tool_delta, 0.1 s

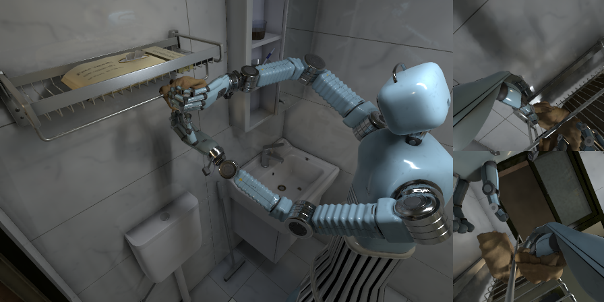R -160 312 719, -92 -34 22, -30 22 -93, 40, tips 16 61 127, 25 117 128, 7 117 127, -11 118 123, -28 121 106. L -167 429 768, -14 -98 11, 76 -18 -62, 55, tips 16 -54 128, 25 -126 127, 6 -126 127, -11 -124 122, -28 -126 106. Camera 1933, -2 60 80, 100 3 0

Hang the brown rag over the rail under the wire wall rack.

R500500500500500500499i500500500m500500500r500500500l500500500 L503501516500501501489t500496499i500505500m500505500r500505500l500505500
